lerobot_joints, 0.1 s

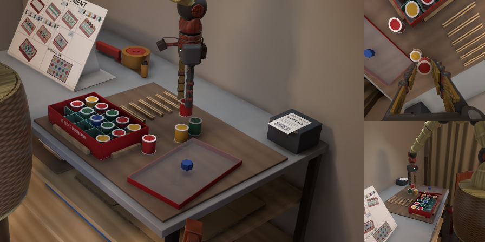R joints 27 24 48 67 0 41 13, 595 -288 137, 2 -1 -100, 64 77 0, 39. Torso joints 327. Base. Camera -626 -1236 913, 69 54 -49, 64 -76 7
{"j1.pos": 27.1, "j2.pos": 23.6, "j3.pos": 47.6, "j4.pos": 66.7, "j5.pos": 0.0, "j6.pos": 40.8, "j7.pos": 12.5, "grip.pos": 30, "t1.pos": 327.1, "forward.pos": 0.0, "left.pos": 0.0, "turn_left.pos": 0.0}

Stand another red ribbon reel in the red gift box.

{"j1.pos": 26.7, "j2.pos": 16.3, "j3.pos": 51.6, "j4.pos": 74.8, "j5.pos": 0.1, "j6.pos": 36.7, "j7.pos": 12.8, "grip.pos": 23, "t1.pos": 327.1, "forward.pos": 0.1, "left.pos": 0.0, "turn_left.pos": 0.0}
